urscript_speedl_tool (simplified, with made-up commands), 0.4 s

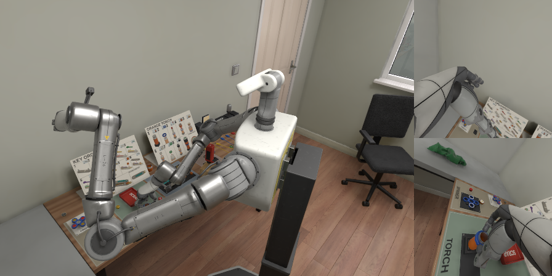R -255 1079 1028, 1 100 0, -95 1 -31, 21, tips 15 23 122, 18 74 123, 7 48 69, -11 45 62. L -422 503 867, 7 62 78, 100 -5 -6, 104, tips 9 10 133, 25 -112 135, 6 -113 135, -11 -113 131. Base. Camera 1152, 3 53 85, 100 -5 0

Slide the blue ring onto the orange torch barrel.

right: speedl(in_tool([0.001, 0.000, 0.016, 0.00, 0.00, 0.00]), a=5)
right: rq_move(240)
right: set_thumb([0.000, 0.000, 0.000])
right: set_index([0.000, 0.000, 0.000])
right: set_middle([0.000, 0.000, 0.000])
right: set_ring([0.000, 0.000, 0.000])
left: speedl(in_tool([0.000, 0.000, 0.000, 0.00, 0.00, 0.00]), a=5)
left: rq_move(0)
left: set_thumb([0.000, 0.000, 0.000])
left: set_index([0.000, 0.000, 0.000])
left: set_middle([0.000, 0.000, 0.000])
left: set_ring([0.000, 0.000, 0.000])
set_base([0.000, 0.000, 0.000])
